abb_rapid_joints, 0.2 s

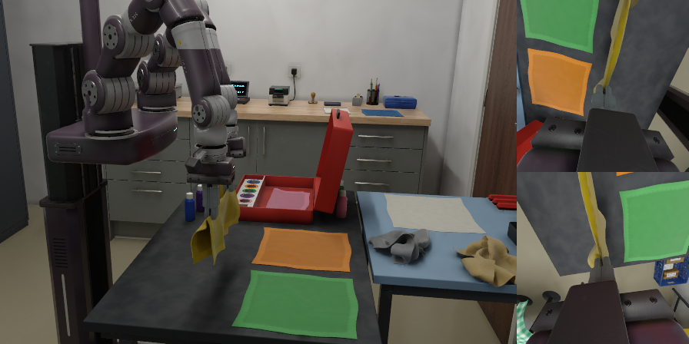R joints 32 34 7 119 0 21 -120, 354 -371 198, -1 1 -100, 100 -2 -1, 3. L joints -51 56 -16 107 3 23 -42, 361 -189 201, 11 -16 -98, -99 0 -11, 3. Torso joints 812. Base. Camera 569 -1372 586, -11 95 -28, 99 12 1
T_ROB_R: MoveAbsJ [31.5,33.9,7.0,118.8,-0.1,20.8,-120.5], vmax, fine, tool0;
T_ROB_R: g_MoveTo 3.2;
T_ROB_L: MoveAbsJ [-50.9,55.6,-16.4,106.8,2.8,22.9,-42.0], vmax, fine, tool0;
T_ROB_L: g_MoveTo 2.9;
Set_torso [811.6];
Set_base [0.0,0.0,0.0];

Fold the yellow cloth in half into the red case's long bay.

T_ROB_R: MoveAbsJ [23.7,33.6,6.7,117.9,0.9,22.1,-113.5], vmax, fine, tool0;
T_ROB_R: g_MoveTo 0.0;
T_ROB_L: MoveAbsJ [-45.7,52.6,-15.3,110.8,0.4,20.3,-45.5], vmax, fine, tool0;
T_ROB_L: g_MoveTo 0.0;
Set_base [-0.2,0.1,0.0];
